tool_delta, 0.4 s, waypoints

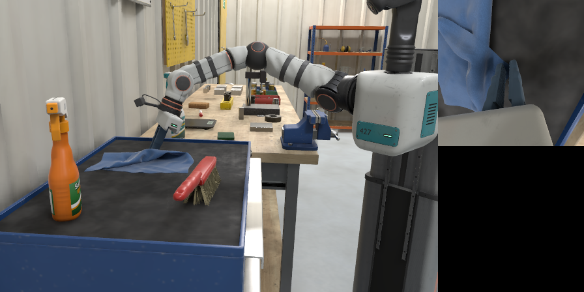R -188 309 1096, -38 91 -14, -34 1 94, 12. Camera 1286, 0 26 96, 100 -1 0

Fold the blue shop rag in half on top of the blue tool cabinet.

R500499502499500500488
